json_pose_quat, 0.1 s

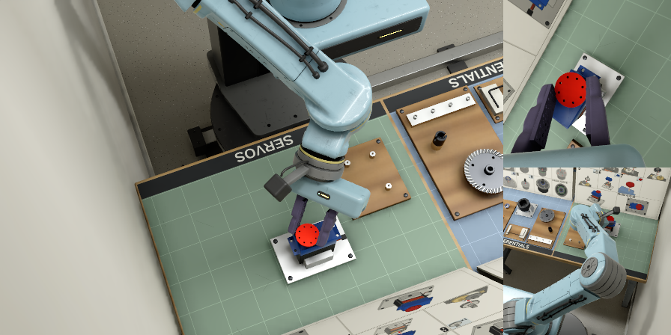R 549 -216 91, 50 -47 -72, -75 -66 -9, 32. Camera 825 -356 965, -40 11 -91, 35 94 -4
{"arm": {"position": [0.549, -0.216, 0.091], "rotation": [0.115, 0.839, -0.396, 0.355], "gripper": 0.032}}

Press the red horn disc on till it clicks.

{"arm": {"position": [0.547, -0.216, 0.089], "rotation": [0.111, 0.837, -0.397, 0.360], "gripper": 0.000}}
